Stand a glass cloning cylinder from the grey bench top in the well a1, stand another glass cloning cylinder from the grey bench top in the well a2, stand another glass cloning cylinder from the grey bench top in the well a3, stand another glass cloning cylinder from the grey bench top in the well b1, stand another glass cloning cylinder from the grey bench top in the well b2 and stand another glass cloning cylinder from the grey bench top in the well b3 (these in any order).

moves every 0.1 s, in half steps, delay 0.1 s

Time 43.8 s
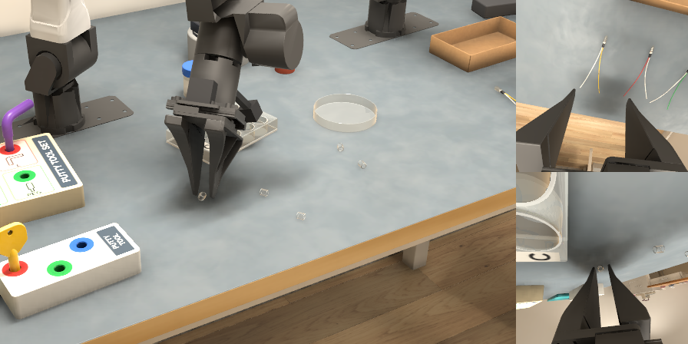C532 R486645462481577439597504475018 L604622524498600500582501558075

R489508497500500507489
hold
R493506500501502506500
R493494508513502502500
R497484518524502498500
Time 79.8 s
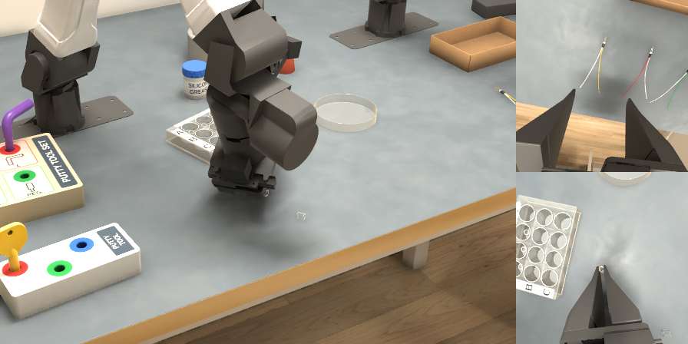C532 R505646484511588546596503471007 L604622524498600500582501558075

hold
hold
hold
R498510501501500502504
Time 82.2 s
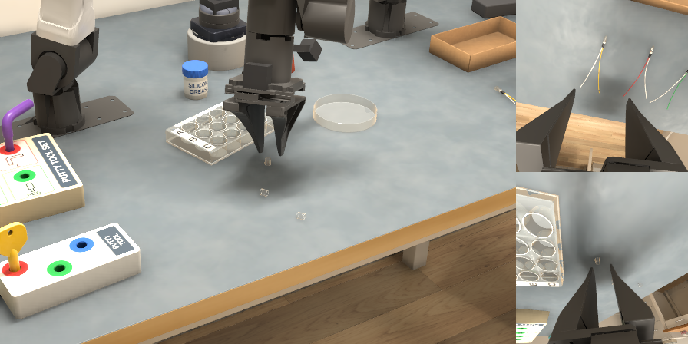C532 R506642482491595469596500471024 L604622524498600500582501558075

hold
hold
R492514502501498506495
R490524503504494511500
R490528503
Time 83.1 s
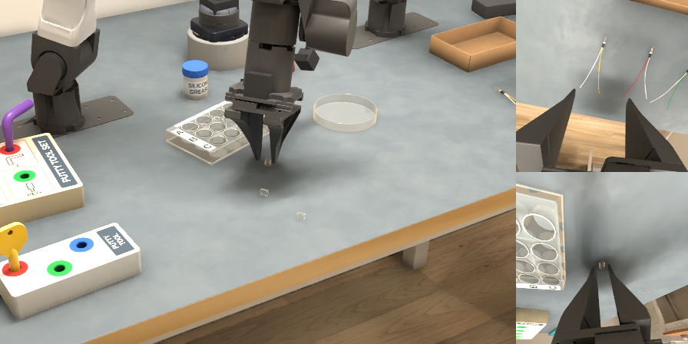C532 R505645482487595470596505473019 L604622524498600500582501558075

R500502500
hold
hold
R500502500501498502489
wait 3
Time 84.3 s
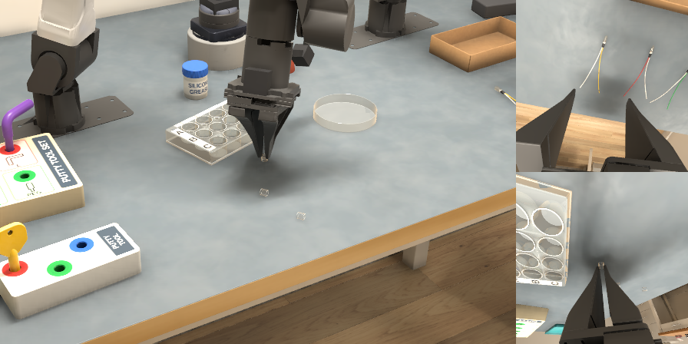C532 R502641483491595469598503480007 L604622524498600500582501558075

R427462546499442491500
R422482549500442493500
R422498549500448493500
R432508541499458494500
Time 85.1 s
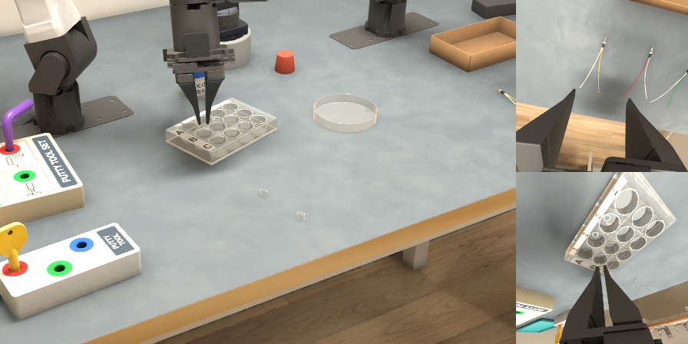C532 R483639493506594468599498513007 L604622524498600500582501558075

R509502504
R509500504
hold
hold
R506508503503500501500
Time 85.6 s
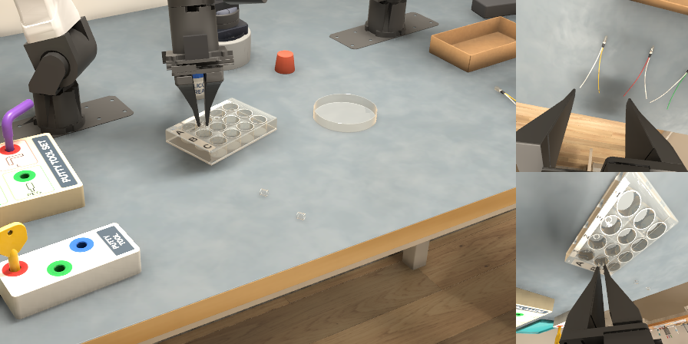C532 R484639493507594467599497513007 L604622524498600500582501558075

R506516503504502502500
R505522504506504506500
R505524504504504507500
R505522504503504505500
R504518502502504503500
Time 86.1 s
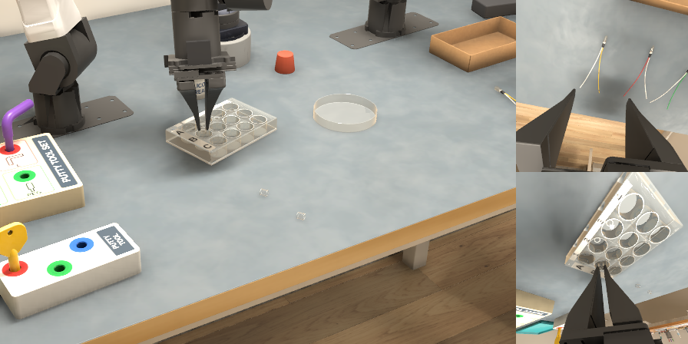C532 R484641493503595468599501513007 L604622524498600500582501558075

R504514502504502502500
R504514502502502503500
R502514503
hold
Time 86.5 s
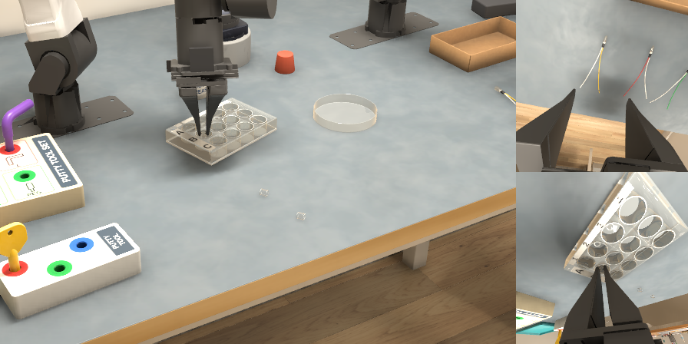C532 R484643493501595469599503512007 L604622524498600500582501558075

R504508502
hold
hold
R504504502502502499505
hold
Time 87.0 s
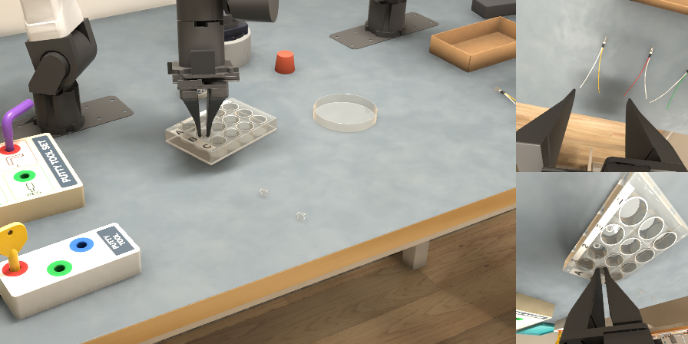C532 R484643493501595469599503512008 L604622524498600500582501558075

hold
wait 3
R504504502502502499497
hold
hold
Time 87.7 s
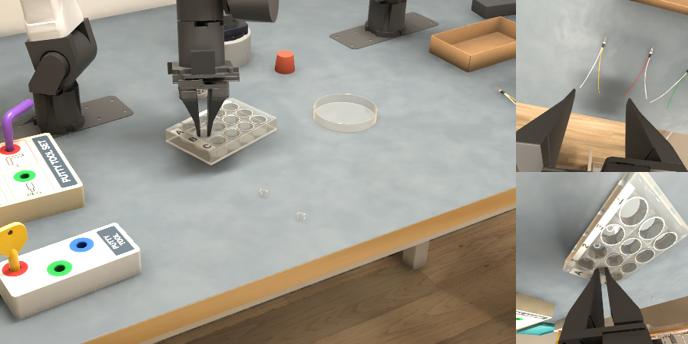C532 R484643493501595469599503512002 L604622524498600500582501558075

R504504502502500499505
R499498503
R496488505501496497500
R493478504500494496500
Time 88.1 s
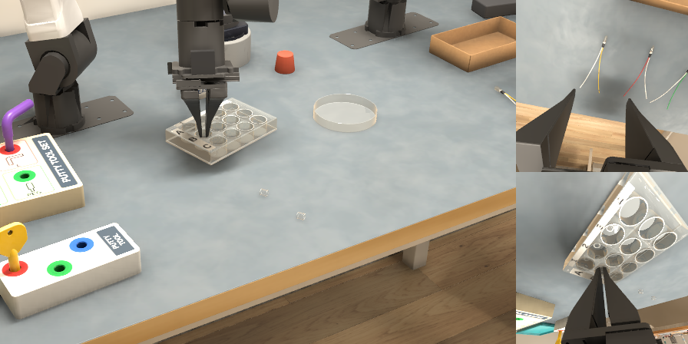C532 R484643493501595469599503512005 L604622524498600500582501558075

R493466504499492491500
R502462496494486490500
R517466486486476492500
R529476474479464496500
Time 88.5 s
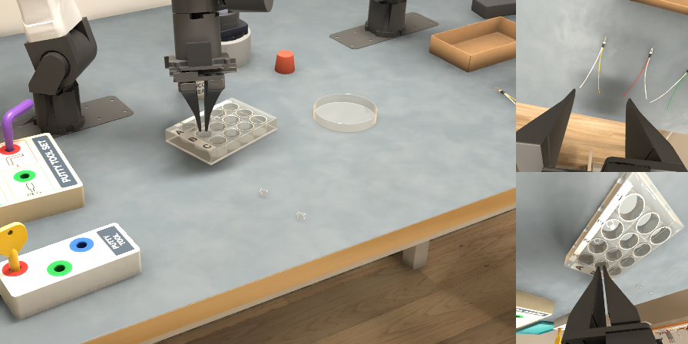C532 R484639493506595468599499514005 L604622524498600500582501558075

R535484464472456500500
R540490457470450496519
R541496451468448497500
R545498449471446494500
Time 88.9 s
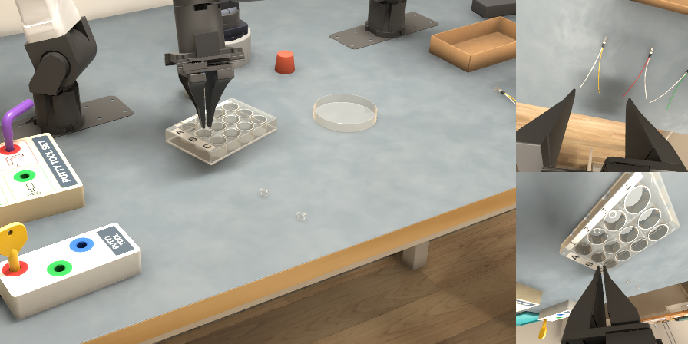C532 R487638489512591461595501531022 L604622524498600500582501558075

R546498451474444492500
R547500453475442489500
R548496452475442484500
R554492453476440479500
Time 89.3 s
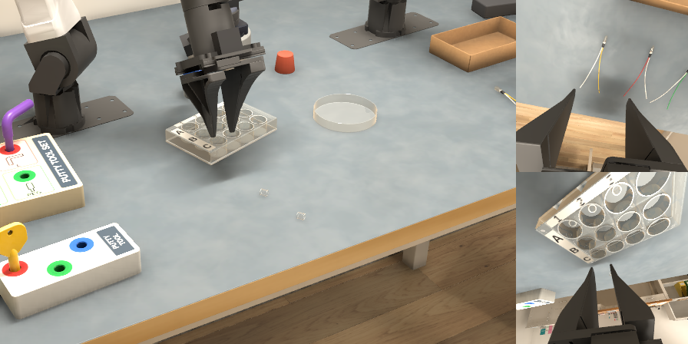C532 R492638483524586456586503552024 L604622524498600500582501558075

R557490454477438476500
R557496454479438475500
R557502454480438477500
R555508455480438477500
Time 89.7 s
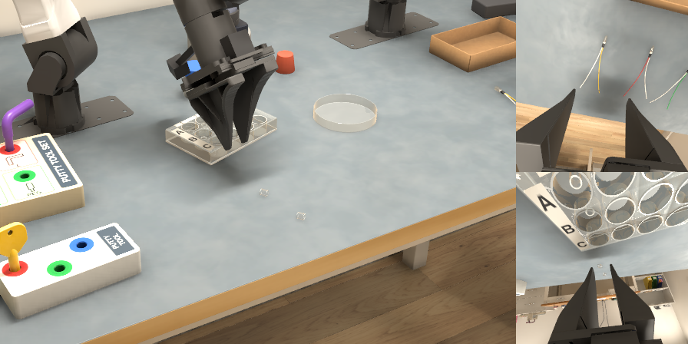C532 R497639477541580457571502570024 L604622524498600500582501558075

R557508454482438476500
R553510456482442476500
R546514455485448478500
R539512459
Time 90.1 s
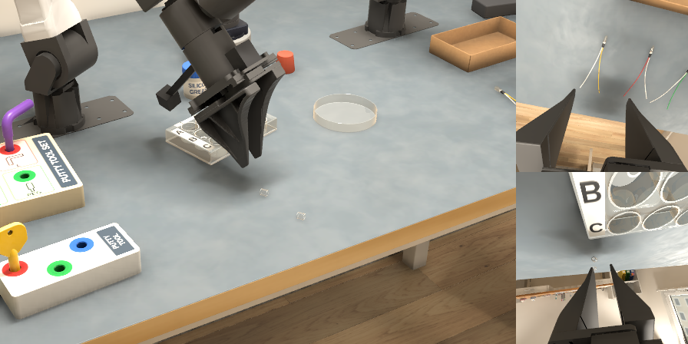C532 R502641470557573462554502584024 L604622524498600500582501558075

R537508460492474486500
R533504469494484490500
hold
hold
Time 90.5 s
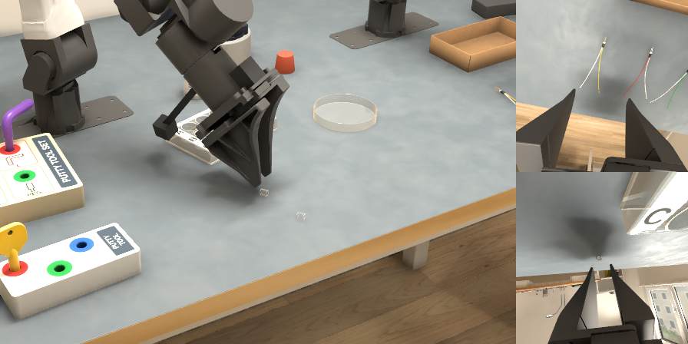C532 R505644465563570467545502589024 L604622524498600500582501558075

R516488491
hold
hold
hold
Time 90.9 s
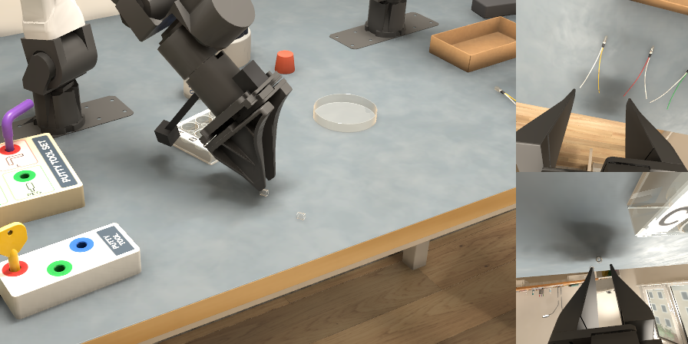C532 R506643465565569468543502590024 L604622524498600500582501558075

R502506492497500502500
R496518493499500505495
R494526494499500510500
R493530495501502511500
R493522495
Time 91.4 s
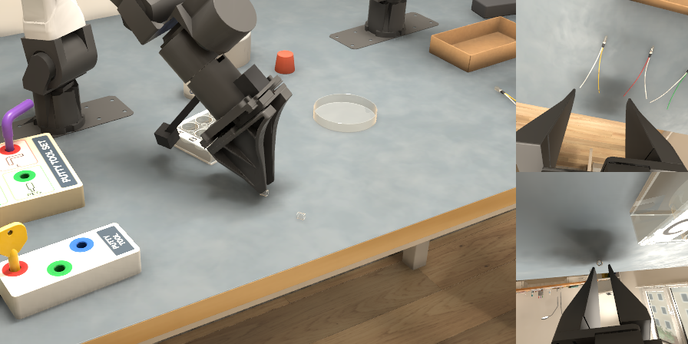C532 R505646465562572469543502590019 L604622524498600500582501558075

R497514495
R497510495498500504489
hold
R494510494499504505497
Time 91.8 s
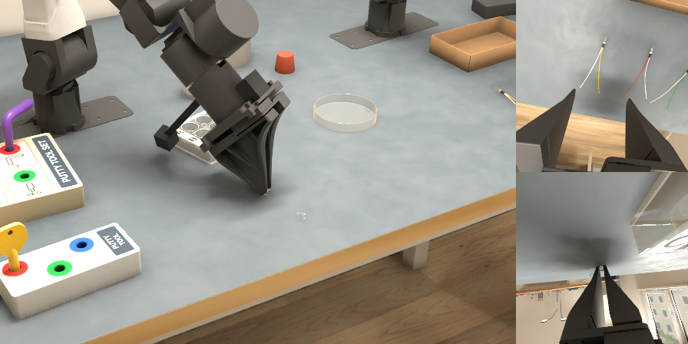C532 R505647465562572469543502590007 L604622524498600500582501558075

R487502498504512511500
R478494506509524520500
R472494511514534529500
R472496520518542536500
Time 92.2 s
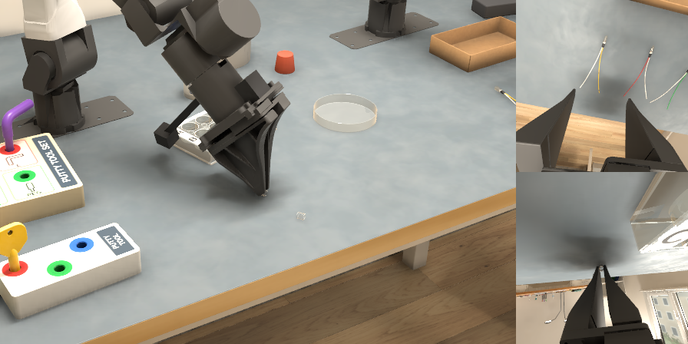C532 R504646465557575467548502588007 L604622524498600500582501558075

R475496526522546538500
R475500528523548540500
R475500528525550539500
R476498530526550538500
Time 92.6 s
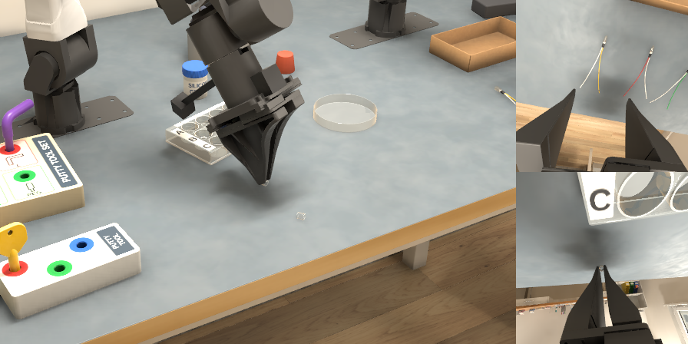C532 R505644468541585466562502579007 L604622524498600500582501558075

R477496529525550536500
R478496531526550533500
R481496536530548531500
R483498539533548530500
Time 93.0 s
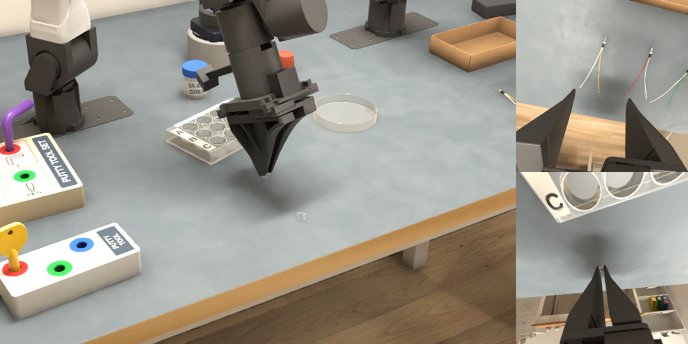C532 R505642471523592470576502565007 L604622524498600500582501558075

R485498538534548527500
R488498535534548524500
R489496536536548523500
R492496534537548520500
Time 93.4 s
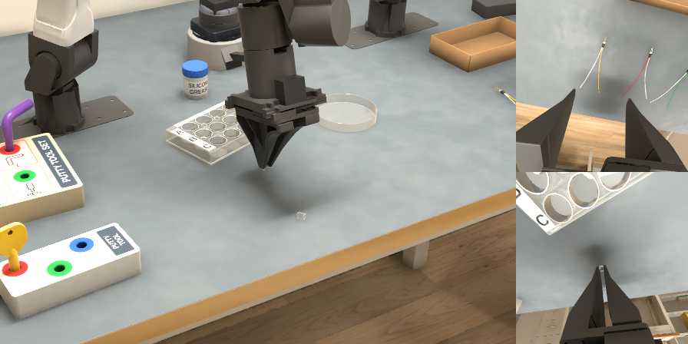C532 R504642474508598480587503549007 L604622524498600500582501558075

R494496533538550518500
R496496532539550517500
R497496534540550514500
R500496532539548512500
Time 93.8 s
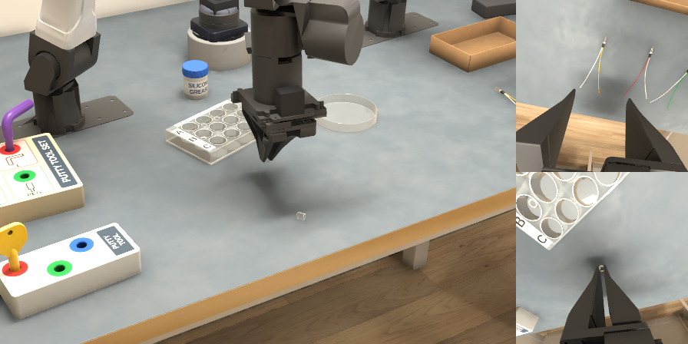C532 R504641477499600494595503530007 L604622524498600500582501558075

R503496533540548509500
R507498533541548507500
R504502535541548504500
R503506537542548501500
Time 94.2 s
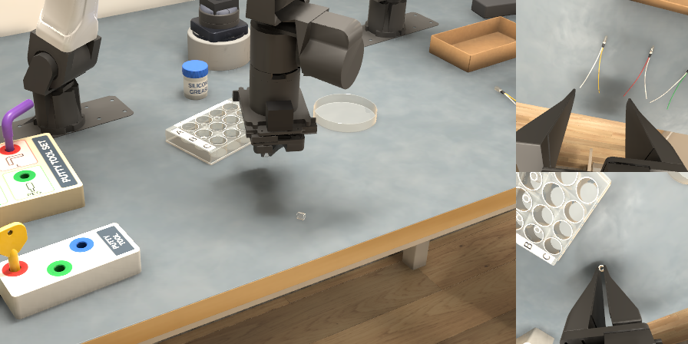C532 R504641481496599511599503511007 L604622524498600500582501558075

R508500534541548495500
R511496531539546487500
R511496528538546485500
R514494524534544483500
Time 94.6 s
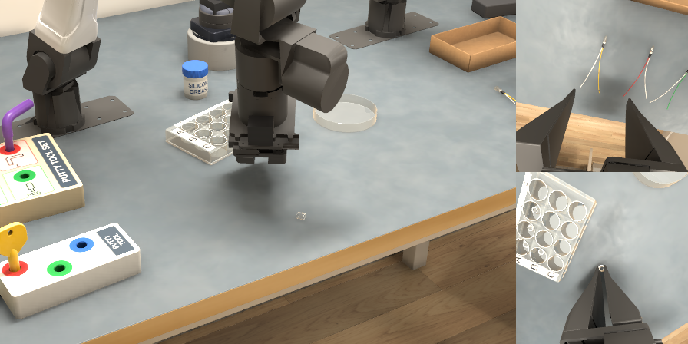C532 R504642485502596528600501491007 L604622524498600500582501558075

R513494518526536485500
R509494516521528488500
R509494511
hold
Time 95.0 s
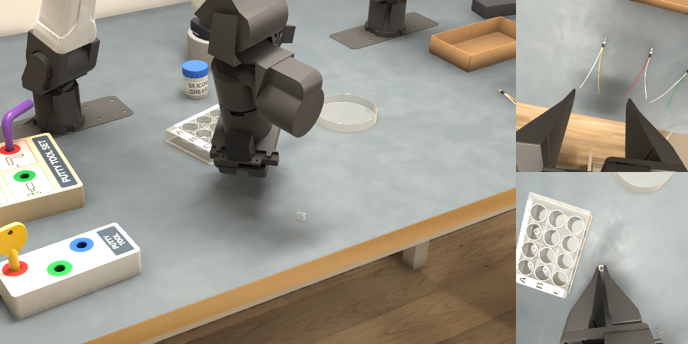C532 R504643487509592538597500477007 L604622524498600500582501558075

R510492501
R510494497
hold
R507494496
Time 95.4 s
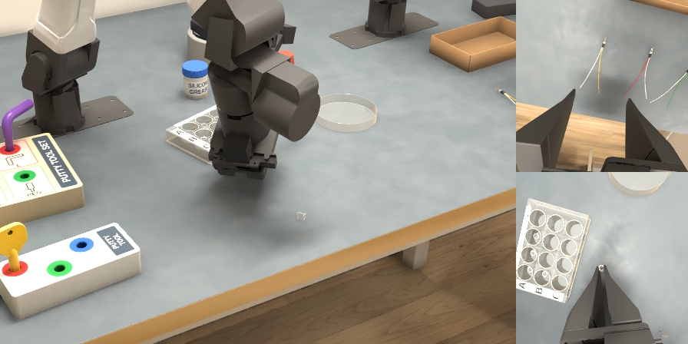C532 R505643488511591539597499476007 L604622524498600500582501558075

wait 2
R499504505505502501500
R493514511509502508500
R489522513512500509500
R489526513513502511500
R491524512
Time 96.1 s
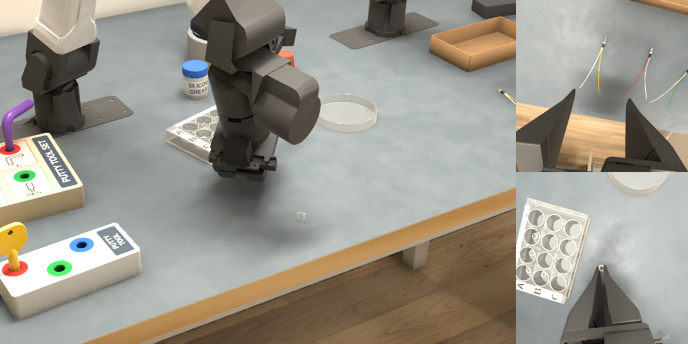C532 R504645488509591541597502476007 L604622524498600500582501558075

R492514509508502507513
R495508507
hold
hold
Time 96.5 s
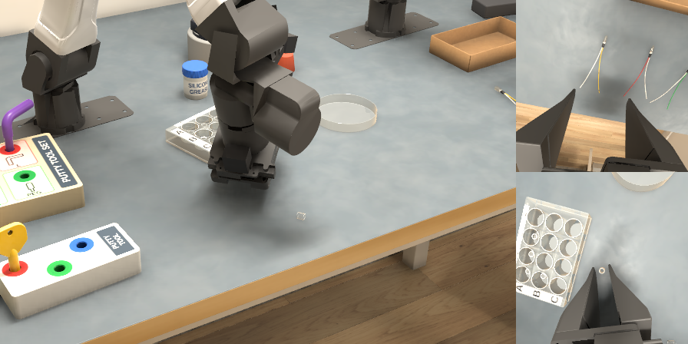C532 R504646488508590542597503476020 L604622524498600500582501558075

R494508506503502505504
R495502499491502508500
R493498492474504510500
R492494486459504512500
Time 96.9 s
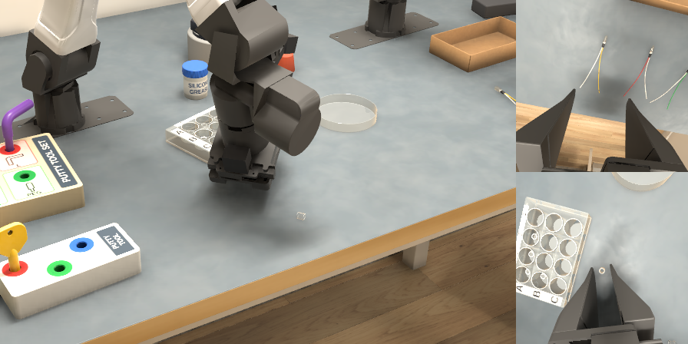C532 R504646489507591541597504475024 L604622524498600500582501558075

R492488482446504515500
R495484480442504512500
R499486478441504513500
R499492478442506512500
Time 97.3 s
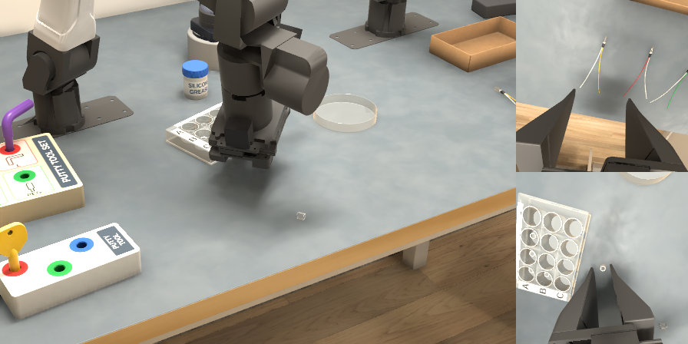C532 R504643488502598519597503475024 L604622524498600500582501558075

R497494479441506510500
R496494477441508510500
R496490477440508509500
R499490478441508506500
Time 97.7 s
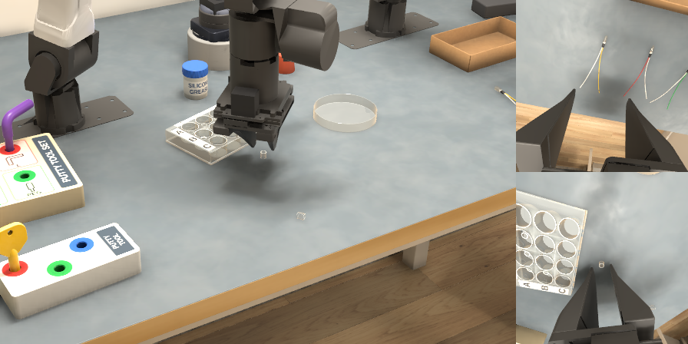C532 R504643487497600495597501475024 L604622524498600500582501558075

R498492480444506507500
R491502489455504510500
R488512495466502513500
R485514497476502511500
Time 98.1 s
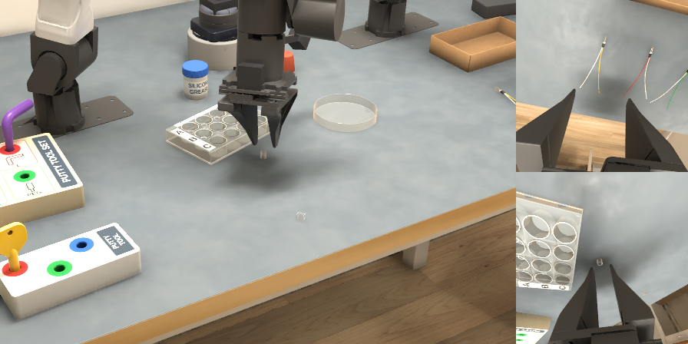C532 R504642487494596474597499476024 L604622524498600500582501558075

hold
R488508495491502508500
R494502494493502504500
R496500498
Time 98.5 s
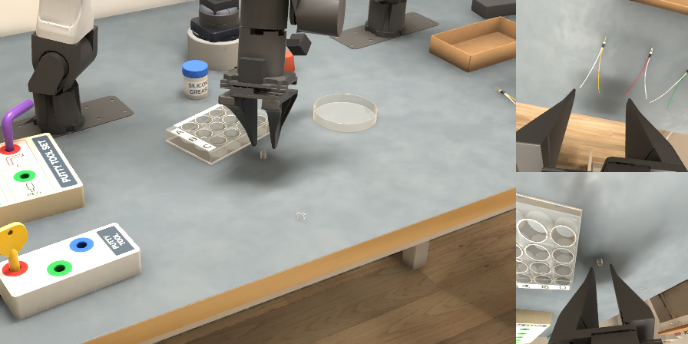C532 R504642486493595469597500475024 L604622524498600500582501558075

hold
hold
R499512498500498504495
R499522498501496506500
R499526498502496508500
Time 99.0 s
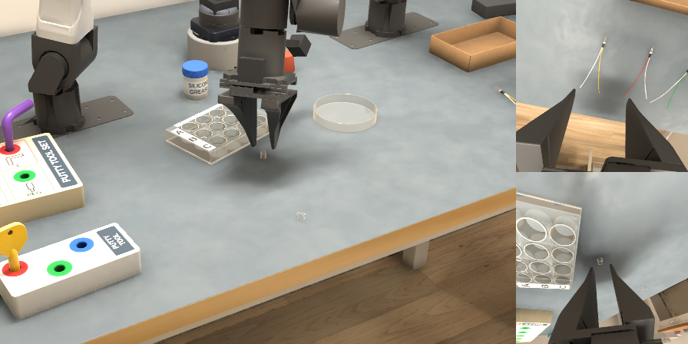C532 R504642486492595468597500475019 L604622524498600500582501558075

R499526498502496508500
R502516499
R504506500500496500500
hold
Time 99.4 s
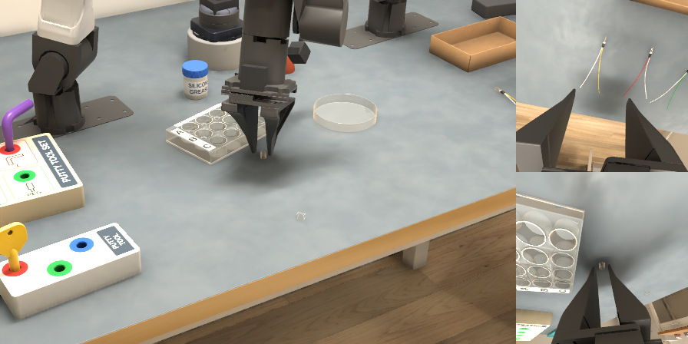C532 R503645486489595469597503476019 L604622524498600500582501558075

hold
R504502500499498498489
hold
hold
hold
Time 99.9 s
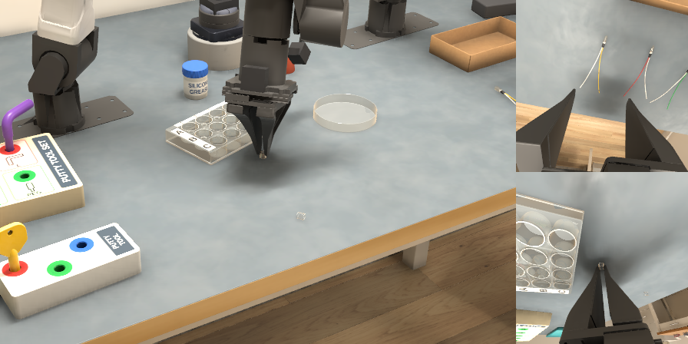C532 R504645486490595469597503477007 L604622524498600500582501558075

R502498499500498500500
R495476503500490500500
R487456510500482500500
R472446523501468497500
R460444535501458495500
R450456545500450493500
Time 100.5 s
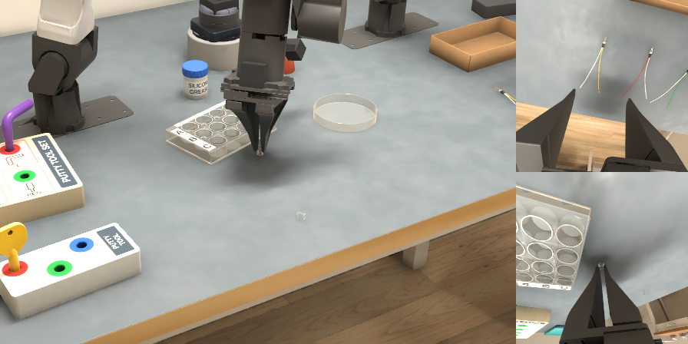C532 R502641487493595469598502483007 L604622524498600500582501558075

R435476551500446496500
R433494552501448497500
R442502547500454496500
R456508536
